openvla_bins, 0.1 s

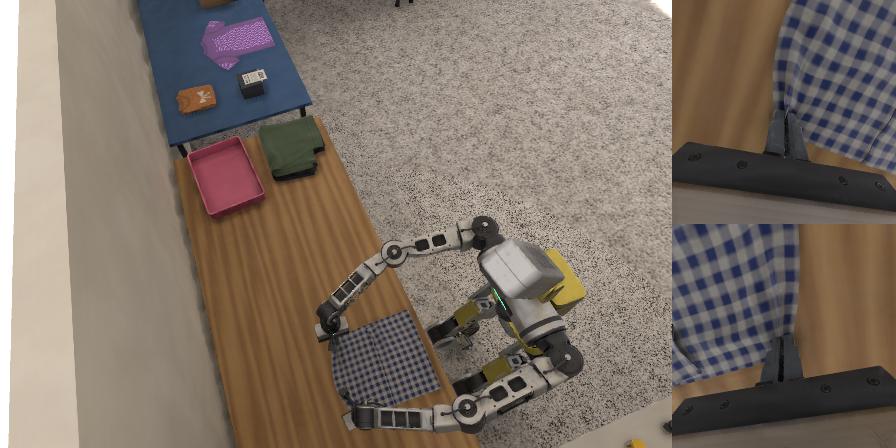R -5 426 1616, 10 66 75, -95 28 -11, 3. L 71 625 1488, -6 33 94, 88 -42 21, 2. Base. Camera 2393, -5 -52 -85

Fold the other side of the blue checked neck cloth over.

129 126 126 127 128 127 7 129 126 126 127 128 129 7 128 128 128
